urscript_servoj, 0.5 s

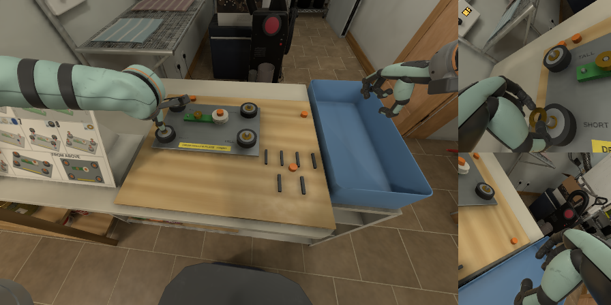R joints 90 90 -60 117 107 -74 55, 527 -253 184, 0 0 -100, 94 34 0, 22, tips 13 16 90, 14 63 91, 5 37 62. L joints 108 76 -96 123 94 -102 146, 519 262 81, 0 0 -100, -77 -64 0, 12, tips 14 -22 91, 14 -55 92, 5 -38 54. Torso joints 163. Base. Head 7 42. Camera 195 10 445, 56 9 -82, 12 -99 -3
servoj([1.5712, 1.5761, -1.0468, 2.0506, 1.8654, -1.2968, 0.9654]) # right
rq_move(187) # right
set_thumb([0.013, 0.016, 0.090]) # right
set_index([0.014, 0.063, 0.091]) # right
set_middle([0.005, 0.037, 0.062]) # right
servoj([1.8842, 1.3250, -1.6823, 2.1519, 1.6365, -1.7867, 2.5546]) # left
rq_move(218) # left
set_thumb([0.014, -0.022, 0.091]) # left
set_index([0.014, -0.055, 0.092]) # left
set_middle([0.005, -0.038, 0.054]) # left
set_torso([0.163])
set_base([0.000, 0.000, 0.0000])
set_head([0.1272, 0.7303])

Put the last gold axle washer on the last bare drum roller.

set_thumb([0.013, 0.016, 0.091]) # right
servoj([1.8369, 1.2998, -1.6938, 2.1426, 1.5754, -1.7621, 2.5751]) # left
rq_move(255) # left
set_thumb([0.014, -0.025, 0.089]) # left
set_index([0.015, -0.052, 0.090]) # left
set_base([0.000, 0.000, -0.0002])
